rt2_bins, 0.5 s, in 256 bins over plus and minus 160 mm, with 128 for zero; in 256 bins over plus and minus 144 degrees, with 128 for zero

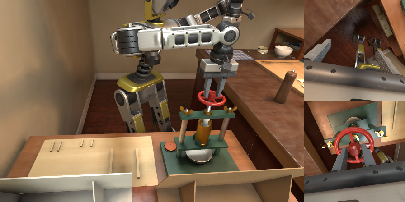R 503 -186 345, 0 0 -100, -62 -79 0, 34. L 318 256 411, 0 0 -100, 0 -100 0, 110. Base. Camera 775 -802 703, -57 63 -54, 72 69 5

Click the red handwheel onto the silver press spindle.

0 106 109 156 128 128 128 129 128 128 128 128 128 128 0 128 128 128
